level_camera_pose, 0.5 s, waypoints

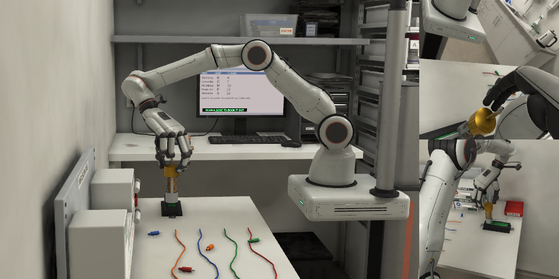R -121 411 1744, 1 100 0, 78 -1 -62, 60, tips 22 27 176, 33 107 178, 9 108 177, -14 57 94, -31 55 85. Camera 1460, 0 18 98, 100 -1 0
R470603686501600500578499438060t500500500i500500500m500500500r500500500l500500500

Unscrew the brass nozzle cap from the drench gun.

R469605686500600499576499436040t500510499i500487499m500487499r500500499l501500499
